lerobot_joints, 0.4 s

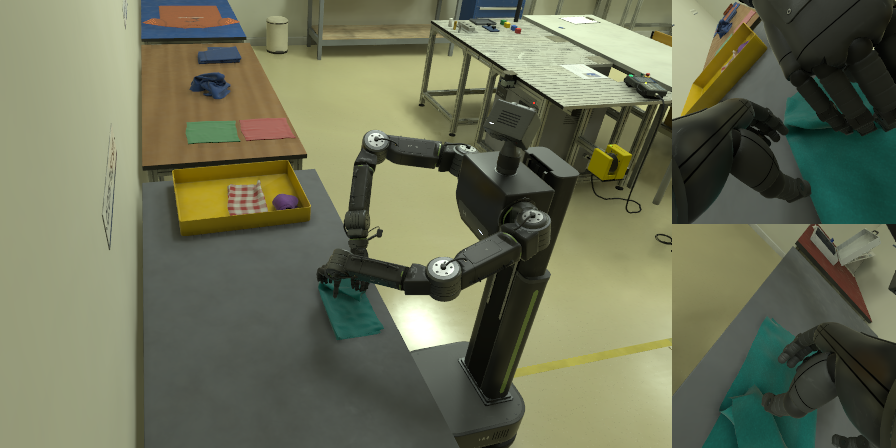R joints 97 28 -121 97 113 -25 -31, 485 -5 75, 1 2 -100, 13 99 2, 40, tips 13 16 104, 17 67 105, 4 70 105, -11 69 102, -23 71 91. L joints 75 17 -85 59 109 -60 -58, 587 1 77, 0 -1 -100, 0 100 -1, 56, tips 12 -5 104, 18 -73 105, 3 -74 105, -11 -74 102, -22 -74 92. Torso joints 713. Base. Camera 1027 1279 1236, -27 -78 -56, -96 28 6
{"right_j1.pos": 96.6, "right_j2.pos": 27.6, "right_j3.pos": -121.3, "right_j4.pos": 97.3, "right_j5.pos": 113.1, "right_j6.pos": -25.5, "right_j7.pos": -30.8, "right_grip.pos": 50, "right_thumb_x.pos": 13.0, "right_thumb_y.pos": 15.6, "right_thumb_z.pos": 104.1, "right_index_x.pos": 17.4, "right_index_y.pos": 66.5, "right_index_z.pos": 105.1, "right_middle_x.pos": 3.5, "right_middle_y.pos": 70.2, "right_middle_z.pos": 105.1, "right_ring_x.pos": -10.9, "right_ring_y.pos": 69.0, "right_ring_z.pos": 102.2, "right_little_x.pos": -23.2, "right_little_y.pos": 70.5, "right_little_z.pos": 91.5, "left_j1.pos": 74.9, "left_j2.pos": 16.9, "left_j3.pos": -85.1, "left_j4.pos": 58.8, "left_j5.pos": 108.8, "left_j6.pos": -59.5, "left_j7.pos": -58.3, "left_grip.pos": 70, "left_thumb_x.pos": 12.2, "left_thumb_y.pos": -4.6, "left_thumb_z.pos": 104.4, "left_index_x.pos": 17.6, "left_index_y.pos": -73.4, "left_index_z.pos": 105.3, "left_middle_x.pos": 3.2, "left_middle_y.pos": -73.6, "left_middle_z.pos": 105.3, "left_ring_x.pos": -10.6, "left_ring_y.pos": -73.6, "left_ring_z.pos": 102.3, "left_little_x.pos": -22.3, "left_little_y.pos": -73.6, "left_little_z.pos": 91.7, "t1.pos": 712.8, "forward.pos": 0.0, "left.pos": 0.0, "turn_left.pos": 0.0}

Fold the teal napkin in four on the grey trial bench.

{"right_j1.pos": 97.6, "right_j2.pos": 32.0, "right_j3.pos": -123.9, "right_j4.pos": 108.0, "right_j5.pos": 64.2, "right_j6.pos": -21.0, "right_j7.pos": 29.8, "right_grip.pos": 40, "right_thumb_x.pos": 12.9, "right_thumb_y.pos": 18.9, "right_thumb_z.pos": 103.6, "right_index_x.pos": 17.4, "right_index_y.pos": 63.1, "right_index_z.pos": 105.0, "right_middle_x.pos": 3.5, "right_middle_y.pos": 67.3, "right_middle_z.pos": 105.1, "right_ring_x.pos": -10.9, "right_ring_y.pos": 65.5, "right_ring_z.pos": 102.2, "right_little_x.pos": -23.2, "right_little_y.pos": 67.0, "right_little_z.pos": 91.5, "left_j1.pos": 74.8, "left_j2.pos": 16.7, "left_j3.pos": -85.1, "left_j4.pos": 58.5, "left_j5.pos": 108.8, "left_j6.pos": -59.5, "left_j7.pos": -58.5, "left_grip.pos": 70, "left_thumb_x.pos": 12.2, "left_thumb_y.pos": -4.6, "left_thumb_z.pos": 104.4, "left_index_x.pos": 17.6, "left_index_y.pos": -73.6, "left_index_z.pos": 105.3, "left_middle_x.pos": 3.2, "left_middle_y.pos": -73.8, "left_middle_z.pos": 105.3, "left_ring_x.pos": -10.6, "left_ring_y.pos": -73.8, "left_ring_z.pos": 102.3, "left_little_x.pos": -22.3, "left_little_y.pos": -73.4, "left_little_z.pos": 91.7, "t1.pos": 714.3, "forward.pos": 0.0, "left.pos": 0.1, "turn_left.pos": 0.0}
